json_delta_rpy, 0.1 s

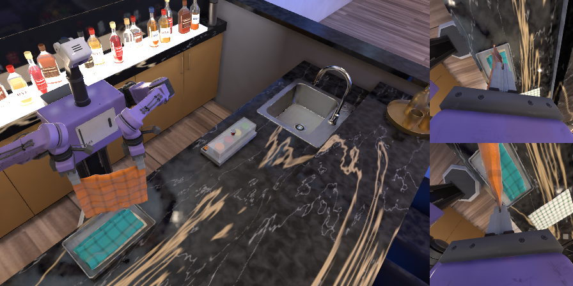R 386 -251 340, 15 0 -99, 88 -46 13, 3. L 494 -46 337, 15 -1 -99, 88 -45 14, 3. Base. Camera 1121 -454 1261, -40 55 -73, 75 65 8

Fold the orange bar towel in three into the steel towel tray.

{"right": {"position": {"x": 1.1, "y": -13.5, "z": -1.0}, "rotation": {"roll": -0.5, "pitch": 0.0, "yaw": 3.5}}, "left": {"position": {"x": -11.7, "y": -9.0, "z": -1.2}, "rotation": {"roll": -0.6, "pitch": -0.2, "yaw": 3.3}, "grip": 0.06}}
